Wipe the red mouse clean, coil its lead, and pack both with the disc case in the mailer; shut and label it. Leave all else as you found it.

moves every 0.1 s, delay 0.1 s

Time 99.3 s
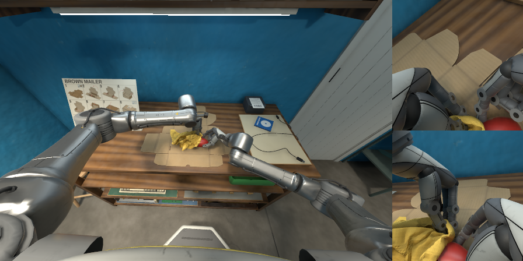C548 R510646363429570503503500600028t514519633i516580636m507547574r489545566e611619278 L502645374502593464474466410000t518451633i527442637m506449635r489454629e413581329 E503547

L507503500t504465480
L511504500t503472485i492525489m499511494r500499500
L494502499t503472486
L488499498t504469483i491527488
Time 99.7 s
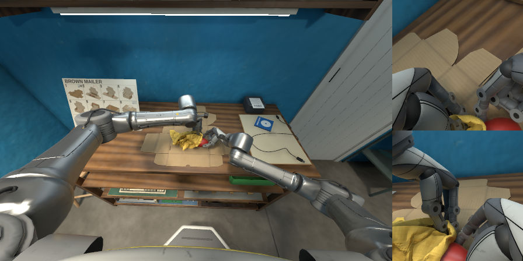C548 R510646364429570503503500600028t514519633i516580636m507547574r489545566e612619278 L502646375502593464473466410000t518451633i527442637m507448635r489454629e414582329 E503547

L504497498t505465480i491529486m498513493r500501500
L510496498t505465479r500501500
L497497497t505465479
L492499498t505465479
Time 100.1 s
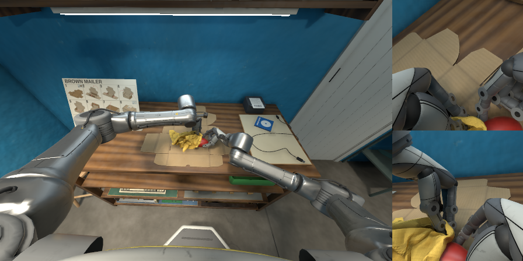C548 R510646363429570503503500600028t513519633i516580636m507547574r489545566e612619278 L501646374502593464473466410000t518452633i527443637m506448636r489454629e413582329 E503547

L503501499t505465480
L512499497t505465480
L511494493t505465480
L503490488503501496500t505465480
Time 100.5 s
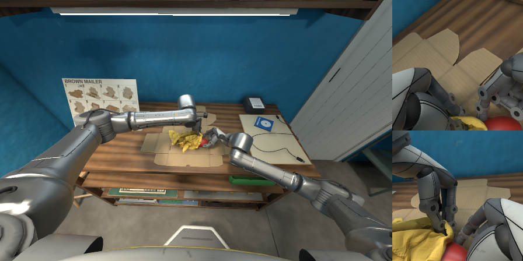C548 R510646363429571502503500600028t513519633i516580636m507547574r489545566e612619278 L502645374502593464474466410000t518452633i527442637m505449636r489454629e413582329 E503547

L495489485508503490500t505465480
L489489485511504483500t505465480e457513477
L487490486514505479500t505465480
L484489488514505478500t505465480
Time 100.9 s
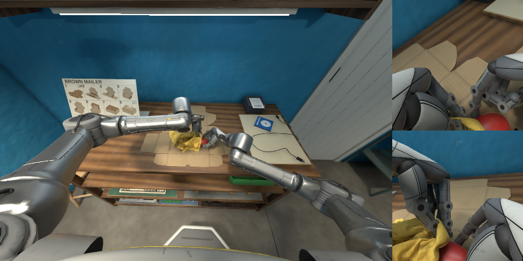C548 R510646364429570502503500600028t513519633i516580636m507547574r489545566e611619278 L501641370514595473467479408000t518452633i527442637m505449636r489454629e403585324 E503547

L479488490513504480500t505465479
L469485494509503485500t505465479i491528486
L455482500504502492500t505465479
L446479504t505465479
